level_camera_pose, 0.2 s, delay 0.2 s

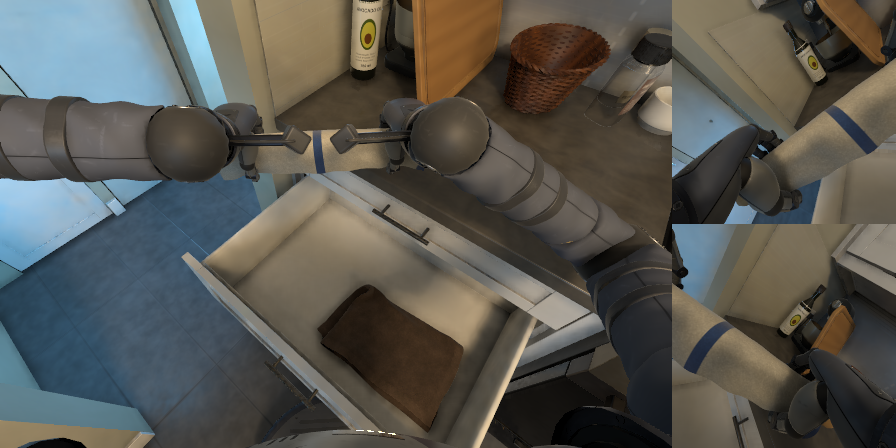R 90 358 407, -1 96 29, -5 -29 95, 47, tips 14 16 124, 21 78 126, 4 78 126, -12 71 122, -28 72 109. L -134 357 395, -1 96 29, 5 29 -96, 53, tips 15 -11 124, 21 -78 125, 4 -79 126, -13 -73 122, -28 -74 109. Base. Camera 1396, 0 81 58, 100 0 0
R523589352499596529495471595047t500500500i500500500m500500500r500500500l500500500 L466589349499596529505529404053t500500500i500500500m500500500r500500500l500500500 B500500500

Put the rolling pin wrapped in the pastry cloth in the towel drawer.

R523589352499596529496471596032t503522495i500486498m500491498l500501500 L467589349499596529505529404038t500492500i500504500m500503499l500499500 B500500379
